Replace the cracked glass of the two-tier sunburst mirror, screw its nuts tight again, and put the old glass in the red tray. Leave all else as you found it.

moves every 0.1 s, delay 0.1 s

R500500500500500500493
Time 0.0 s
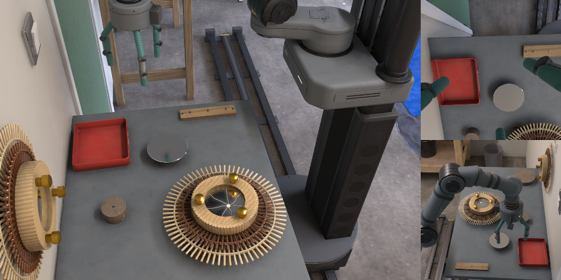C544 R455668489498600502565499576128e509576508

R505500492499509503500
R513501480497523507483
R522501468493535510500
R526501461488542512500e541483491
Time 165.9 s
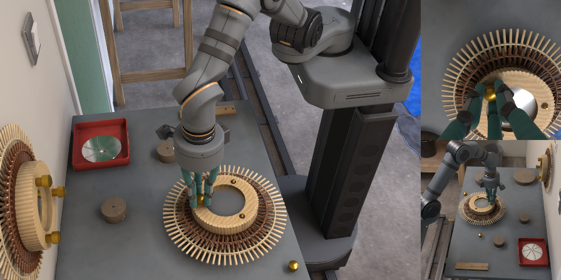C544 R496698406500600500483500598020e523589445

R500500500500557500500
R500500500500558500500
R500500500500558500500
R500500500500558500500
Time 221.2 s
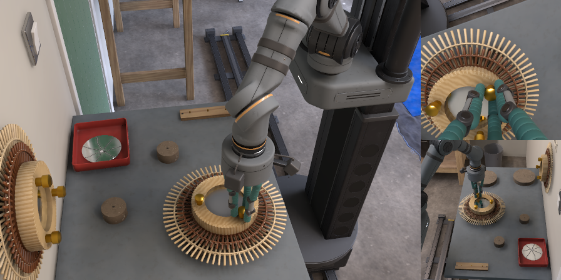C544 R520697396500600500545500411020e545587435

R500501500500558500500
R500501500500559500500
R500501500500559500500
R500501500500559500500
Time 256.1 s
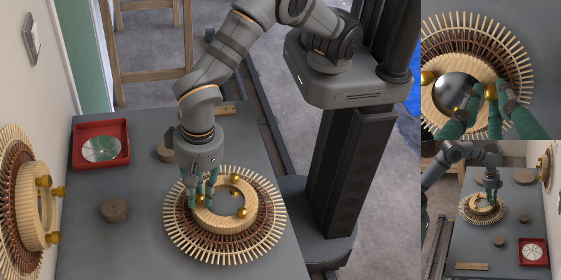C544 R496698406500600500417500444023e533593440

hold
hold
hold
R500499500500511500500
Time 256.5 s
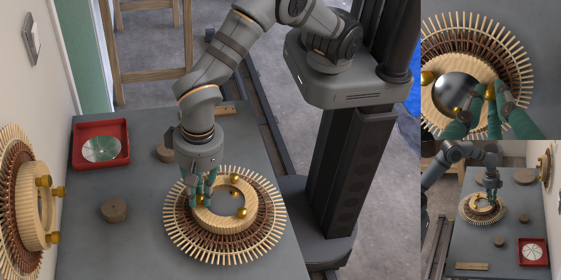C544 R496698406500600500417500444020e533593440

R500499500500520500500
R500500500500515500500
R500500500500506500500
hold
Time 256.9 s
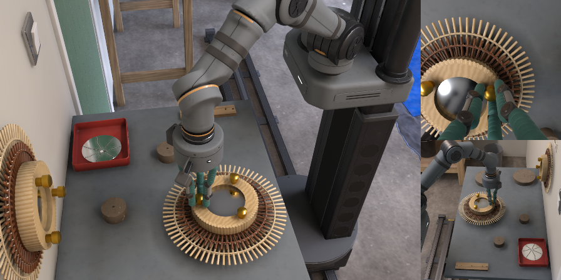C544 R496698406500600500409500459020e533593440

hold
R500500500500501500516
hold
hold
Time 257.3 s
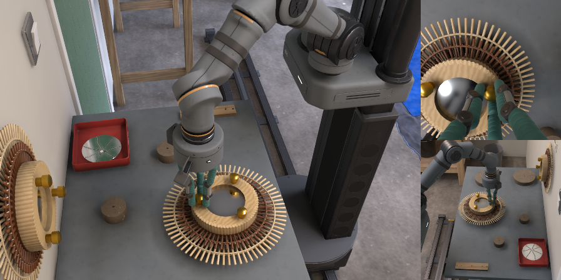C544 R496698406500600500408500460022e533593440

hold
hold
hold
R500493500
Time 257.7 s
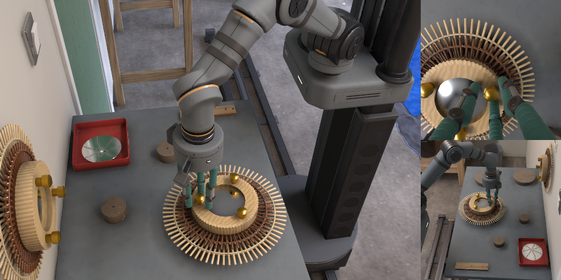C544 R496698406500600500408500461036e533593440

R500482500
R500471500498500502505
R501465501494500504500
R505460505490500508515
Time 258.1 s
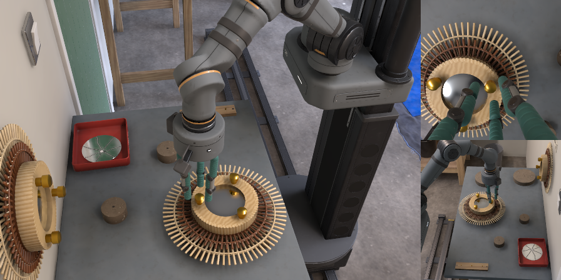C544 R496689406498600497408497461039e535590442

R508457510485500511500
R512460514482499513515
R513467517482499514500e554472541
R513477518485500512507
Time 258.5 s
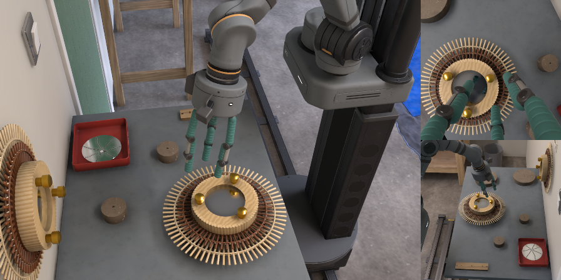C544 R500672410481595474411472464059e553574457

R512485516489501509500
R507493511494501505500
R502498505
hold
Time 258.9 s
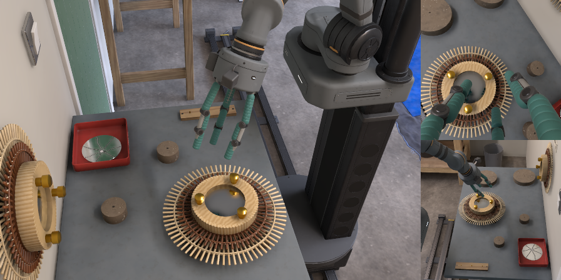C544 R504666416469587461415456470064e569568468

hold
hold
hold
hold
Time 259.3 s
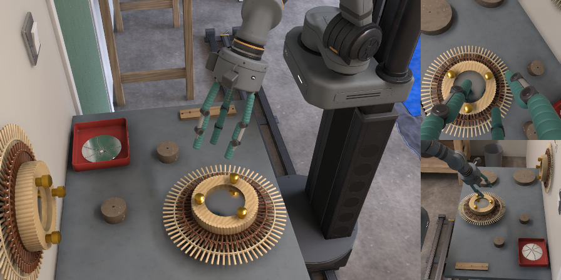C544 R504666416469587461415457470064e569568468

hold
hold
hold
hold
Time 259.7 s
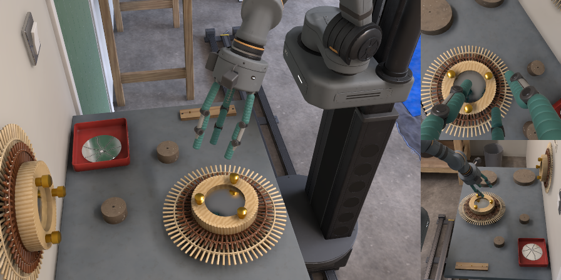C544 R504666416469587461415457470064e569568468

hold
hold
hold
hold
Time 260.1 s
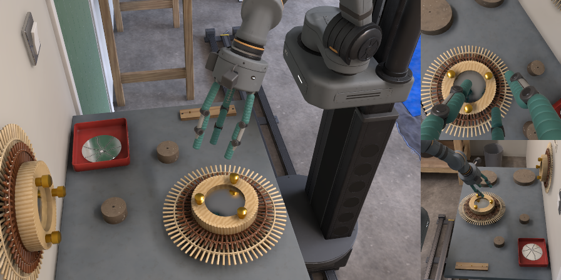C544 R504666416469587461415457470064e569568468

done
